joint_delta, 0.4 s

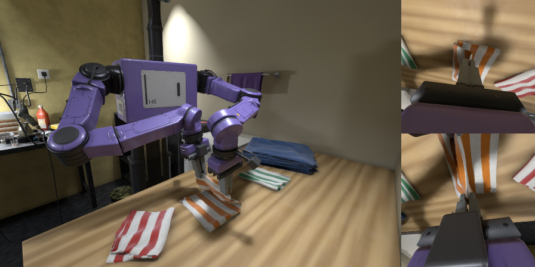R joints 49 26 106 118 -93 -113 118, 382 11 921, 12 15 -98, 3 -99 -15, 9. L joints 75 11 91 75 -65 -115 -75, 509 15 920, -8 16 -98, 3 -99 -16, 3. Torso joints 829. Base. Camera 865 -340 1230, -78 57 -26, 58 81 1

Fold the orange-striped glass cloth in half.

R453566520525452565428492 L483427489415471513488497 B500500500
